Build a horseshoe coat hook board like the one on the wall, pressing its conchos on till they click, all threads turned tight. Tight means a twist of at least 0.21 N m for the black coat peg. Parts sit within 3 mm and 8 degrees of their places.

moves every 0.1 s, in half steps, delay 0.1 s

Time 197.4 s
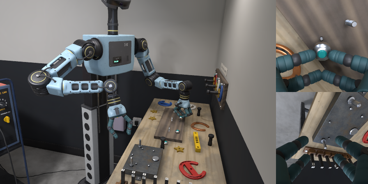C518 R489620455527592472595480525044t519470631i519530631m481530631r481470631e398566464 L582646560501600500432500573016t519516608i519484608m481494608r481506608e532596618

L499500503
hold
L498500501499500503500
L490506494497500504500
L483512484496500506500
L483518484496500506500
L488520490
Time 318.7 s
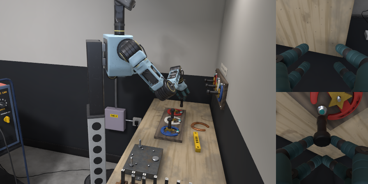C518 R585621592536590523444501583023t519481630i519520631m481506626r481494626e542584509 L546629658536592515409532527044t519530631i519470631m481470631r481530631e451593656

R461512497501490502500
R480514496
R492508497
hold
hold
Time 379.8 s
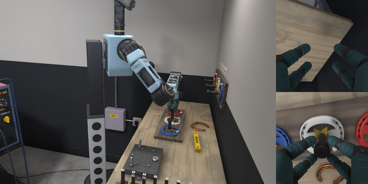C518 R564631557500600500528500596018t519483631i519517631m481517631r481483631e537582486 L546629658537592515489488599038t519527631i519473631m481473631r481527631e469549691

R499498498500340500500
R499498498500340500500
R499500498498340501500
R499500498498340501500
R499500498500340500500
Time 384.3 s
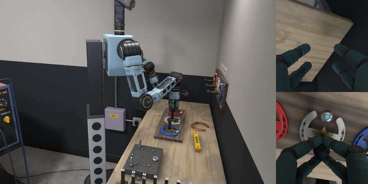C518 R564632557499600500495500400000t520493629i519507630m481507630r481492630e511600507 L546629658536592515489488599038t519527631i519473631m481473631r481527631e469549691

Ri500508501m500508501r500491501
R500500500500502500500t500499500i500502500m500502500r500498500
Ri500499500m500499500
Rt500502500r500502500
R497500499500496500500
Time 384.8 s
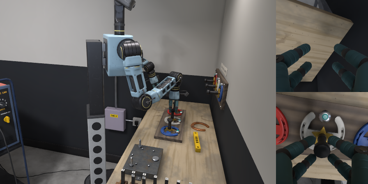C518 R564632557500600500490500401019t519482631i519518631m481518631r481482631e511600508 L546629658536592515489488599038t519527631i519473631m481473631r481527631e469549691

R498500496500480500500e512496485
R498500496500458500500
R499498498500420500500
R499498498500384500500
R499498498500360500500
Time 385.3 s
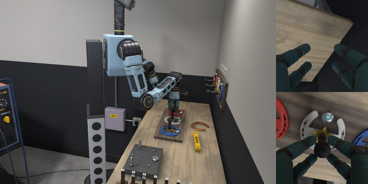C518 R564632557500600499509499400017t519483631i519517631m481517631r481483631e513599505 L546629658537592515489488599038t519527631i519473631m481473631r481527631e469549691

R498500496500348500500e558468442
R498500496501344502500
R498500496501342502500
R498500496501340502500
R498500496500340500500
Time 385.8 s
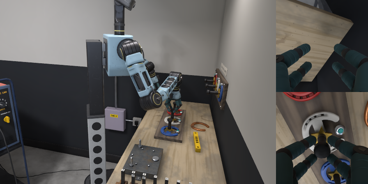C518 R564632558501600500594499465017t519483631i519517631m481517631r481483631e526592493 L546629658537592515489488599038t519527631i519473631m481473631r481527631e469549691

R498500496500340500500
R496500497498340501500
R496500497498340501500
R498498496499340503500
R499498498501340502500
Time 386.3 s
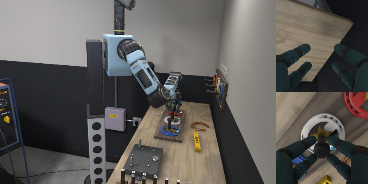C518 R564632557501600500574500567017t519483631i519517631m481517631r481483631e535584487 L546629658537592515489488599038t519527631i519473631m481473631r481527631e469549691

R498498496501340502500
R499500498500340500500
R499500498500340500500
R499500498500340500500
R499498498498340501500
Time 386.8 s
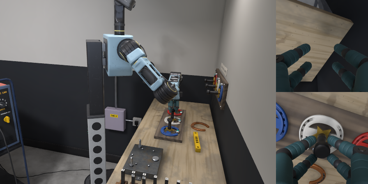C518 R564632557500600500485500599017t519483631i519517631m481517631r481483631e540578484 L546629658537592515489488599038t519527631i519473631m481473631r481527631e469549691

R499498498498340501500
R498498496500340500500
R498500496500340500500
R498500496500340500500
R499498498500342500500
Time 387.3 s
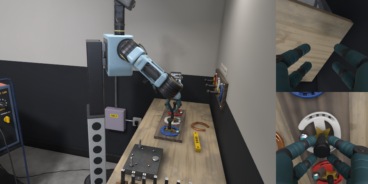C518 R564632557500600500405500532017t519483631i519517631m481517631r481483631e545572483 L546629658537592515489488599038t519527631i519473631m481473631r481527631e469549691

R499498498500346500500t500505500i500495500m500495500r500505500
R499498498500370500500
R499500498500402500500t500506500i500495500m500495500r500505500
R497500499500440500500t500506500i500495500m500495500r500505500
Rt500506500i500495500m500495500r500505500
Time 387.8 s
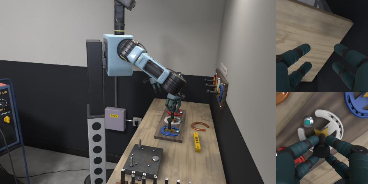C518 R564632557500600500420500441008t519488631i519512631m481513631r481487631e548567483 L546629658537592515489488599038t519527631i519473631m481473631r481527631e469549691

Rt500500499i500495500m500495500r500500499
R497498499500498500500i500494500m500494500
R499500498500518500500t500506498i500494497m500493497r500507497
R499500498500542500500t500514495i500483491m500483491r500520492
R500500500500582500500t500521490i500474483m500473483r500530484
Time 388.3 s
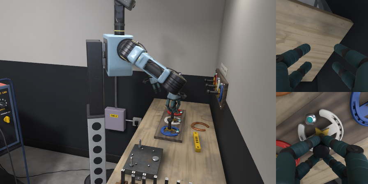C518 R564632557500600500427500432002t519490631i519508632m481508632r481488631e548566483 L546629658537592515489488599038t519527631i519473631m481473631r481527631e469549691

R499498498500616500500t499515492i500479487m500478487r500523488
R499498498502640499500t499513493i500480488m500481488r500520489
R498498496502652499500t499514492i500477486m500478486r500522487
R498498496500658500500t499516491i500475484m500476484r500525485
R499498498500660500500t499518490i500472482m500473482r500527483
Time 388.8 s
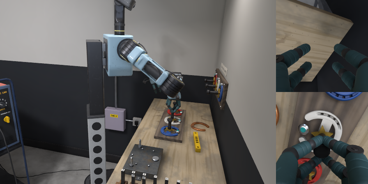C518 R564632557500600500400500500000t520495630i519506630m481506630r481494630e546570483 L546629658537592515489488599038t519527631i519473631m481473631r481527631e469549691

R499498498500660500500
R496498497500660500500i500472481
R496498497500660500500
R496498497500660500500e478528509
R496498497500660500500
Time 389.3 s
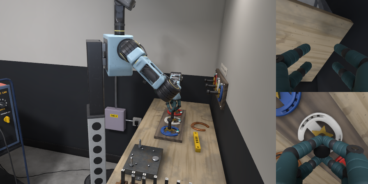C518 R564632557500600500453500588000t520496630i519506630m481505630r481494630e541576484 L546629658536592515489488599038t519527631i519473631m481473631r481527631e469549691

R496498497502662499500
R497498499502662499500
R497498499502660499500
R497498499500660500500
R497498499500660500500
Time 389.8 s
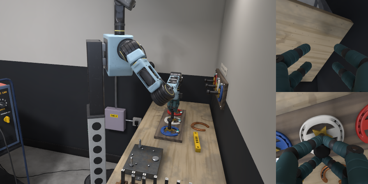C518 R564632557500600500558500582000t520496630i519506630m481505630r481494630e536583486 L546629658536592515489488599038t519527631i519473631m481473631r481527631e469549691

R497498499500660500500
R497498499502662499500
R497498499502662499500
R497498499502660499500
R497498499500660500500
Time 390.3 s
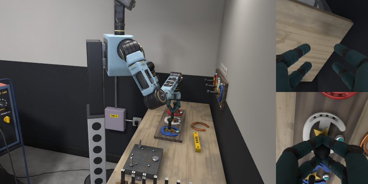C518 R564632557500600500599500486000t520496630i519506630m481505630r481494630e527591492 L546629658536592515489488599038t519527631i519473631m481473631r481527631e469549691

R497498499500660500500e450534548
R497498499500660500500
R499498498500654500500i500473482r500526483
R497498499500630500500t499511494i500480488m500482489r500518489
R497498499499598498500t499498499i500497497m500498497r500502497
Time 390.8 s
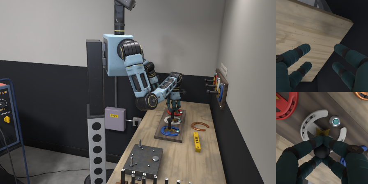C518 R564632557499600500525500403000t520496630i519506630m481505630r481494630e514599503 L546629658536592515489488599038t519527631i519473631m481473631r481527631e469549691

R499498498499560498500t499489501i500509500m500510501r500491501
Rt499488502i500511501m500511502r500489502
Rt499488502i500512501m500512502r500488502
R499498498500504500500t499494501i500508501m500509501r500491501
Rt500499500i500502500m500503500r500497500
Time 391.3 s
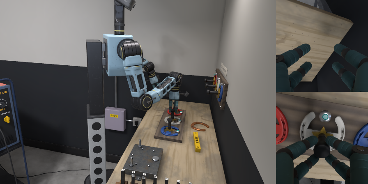C518 R564632557500600500490500400018t519483631i519517631m481516631r481484631e511600507 L546629658537592515489488599038t519527631i519473631m481473631r481527631e469549691

Ri500499500m500499500r500501500
R497500499500496500500t500494500i500505500m500505500r500495500
R497500499500480500500t500491500i500509500m500509500r500491500
R497500499500458500500
R499500498500420500500e535486462
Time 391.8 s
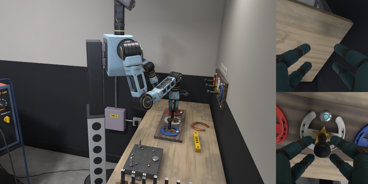C518 R564632558500600500499500400034t518475631i519525631m481525631r481475631e512600506 L546629658537592515489488599038t519527631i519473631m481473631r481527631e469549691

R501500497500386500500
R500498496500360500500
R498500496500348500500
R498500496500342500500
R498500496501340502500
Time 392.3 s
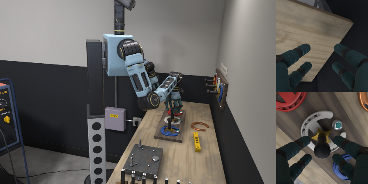C518 R564632558501600499577499437037t518473631i519527631m481527631r481473631e522595496 L546629658537592515489488599038t519527631i519473631m481473631r481527631e469549691

R498498496501340502500
R498498496501340502500
R500500496500340500500
R501500493500340500500
R504500494498342501500
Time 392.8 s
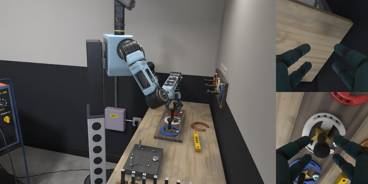C518 R564632557501600500595499530037t518473631i519527631m481527631r481473631e530589490 L546629658537592515489488599038t519527631i519473631m481473631r481527631e469549691

R506498495498342501500
R508498498498340501500
R507500501500340500500
R507500505500340500500
R504500509500340500500
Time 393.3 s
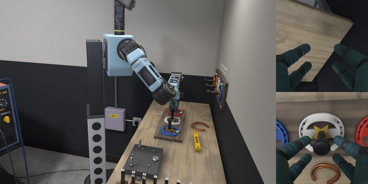C518 R565632557501600500518500598037t518473631i519527631m481527631r481473631e538581486 L546629658537592515489488599038t519527631i519473631m481473631r481527631e469549691

R504498512498340501500
R498498514498340501500
R494498514498340501500
R489498514500340500500
R484498513500340500500
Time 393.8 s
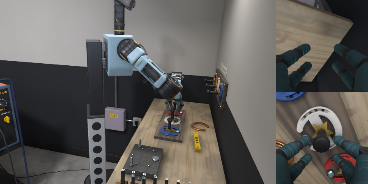C518 R565632560500600500414500552037t518473631i519527631m481527631r481473631e545573487 L546629658536592515489488599038t519527631i519473631m481473631r481527631e469549691

R480500510500340500500
R477500503500342500500
R476500496500346500500t500504500i500496500m500496500r500504500
R479498493500370500500t500512496i500482495m500482494r500518495
R484498490500402500500t500505500i500496500m500495500r500504500
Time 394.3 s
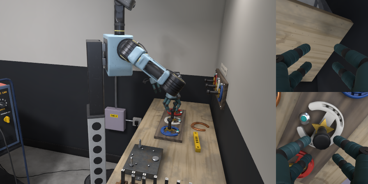C518 R561632561500600500413500452028t518478631i519522630m481522631r481477631e549568486 L546629658537592515489488599038t519527631i519473631m481473631r481527631e469549691

R490500494500440500500i500497501m500496501r500504501
Rt500498501i500503501m500500502r500501502
R496500497m500497501
Rm500495500r500505500
Rm500495500r500505500
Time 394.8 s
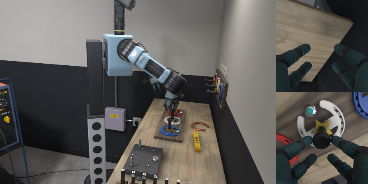C518 R560632561500600500428500430029t519477631i519523631m481516631r481484631e549567486 L546629658537592515489488599038t519527631i519473631m481473631r481527631e469549691

Rm500495500r500505500
R499498498500500500500m500495500r500505500
Rm500495500r500505500
Rm500495500r500505500
R497500499m500495500r500505500
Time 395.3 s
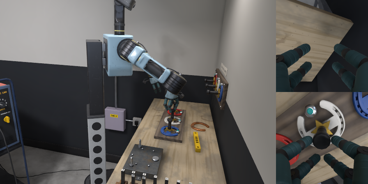C518 R561632561500600500428500430030t519477631i519523631m481510631r481490631e549567485 L546629658537592515489488599038t519527631i519473631m481473631r481527631e469549691

Rm500495500r500505500
Rt500518494i500474490m500477486r500523486
Rt500505500i500496500m500497500r500503500
Rt500505499i500494498m500491496r500509496
Rt500522490i500468483m500468477r500532477
Rt500537477i500450460m500454451r500546451
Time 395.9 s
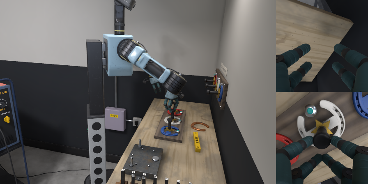C518 R560632561500600500428500430022t519481630i519519630m481505631r481495631e549567486 L546629658537592515489488599038t519527631i519473631m481473631r481527631e469549691

Rt500541470i500447448m500452438r500548438
R498498496500504500500t500540471
R502498499500524500500
R505498502500550500500t500539472
R511498504500586500500
R515498504502618499500
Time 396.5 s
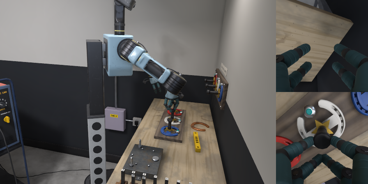C518 R561632561500600500421500438021t518482630i519519630m481504630r481496630e549567486 L546629658536592515489488599038t519527631i519473631m481473631r481527631e469549691

R519498502502638499500
R521498498501648497500
R521498494499652498500
R520498490500654500500
R517498485500656500500e484520499
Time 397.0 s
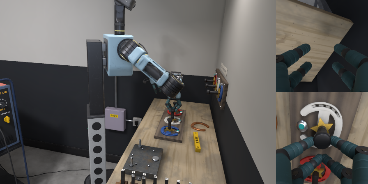C518 R565632562500600500402500521021t518482630i519519630m481504630r481496630e547572488 L546629658536592515489488599038t519527631i519473631m481473631r481527631e469549691

R515498481500656500500
R511498477499656498500
R505498475499654498500
R501498475499654498500
R496498475500654500500
